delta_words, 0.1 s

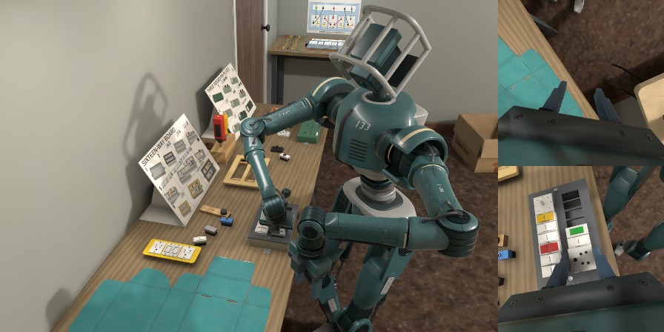R 91 976 1155, 13 84 53, 97 1 -26, 44. L 135 836 761, 0 100 1, 52 1 -85, 53. Base. Camera 1047, -1 53 85, 100 2 0

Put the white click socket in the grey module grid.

R down 14 away 1 tipaway 0 close 13 L right 0 close 1 B500500500
